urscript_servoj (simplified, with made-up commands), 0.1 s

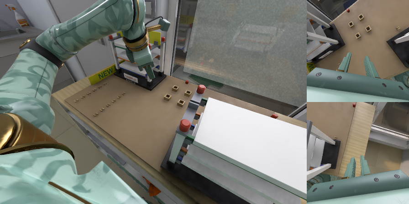R joints 69 78 -26 133 -139 132 153, 405 -352 255, 42 0 -91, 43 -88 20, 15. L joints 102 63 -65 126 128 -124 58, 465 273 253, 42 -1 -91, -65 -70 -29, 40. Torso joints 284. Base. Head 34 45. Camera 155 46 472, 58 40 -71, 57 -82 0
right: servoj([1.2118, 1.3540, -0.4487, 2.3208, -2.4214, 2.2985, 2.6714])
right: rq_move(219)
left: servoj([1.7738, 1.0937, -1.1307, 2.1944, 2.2277, -2.1581, 1.0145])
left: rq_move(163)
set_torso([0.284])
set_base([0.000, 0.000, 0.0000])
set_head([0.6011, 0.7852])

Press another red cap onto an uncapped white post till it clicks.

right: servoj([1.2443, 1.3718, -0.4322, 2.3361, -2.3956, 2.3095, 2.6736])
left: servoj([1.8371, 1.1085, -1.1497, 2.2155, 2.2592, -2.1597, 1.0305])
set_torso([0.259])
